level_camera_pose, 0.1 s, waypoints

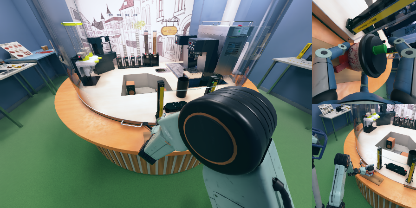R 43 518 442, 27 37 89, 89 -45 -8, 90, tips 0 -45 147, 60 35 146, -37 23 147. Base. Camera 612, 0 62 79, 100 0 0
R511629360527537589589455492090t500500500i500500500m500500500 B500500500

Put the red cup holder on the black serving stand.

R524627369528538588589455492075t500509497i500500501m509489498
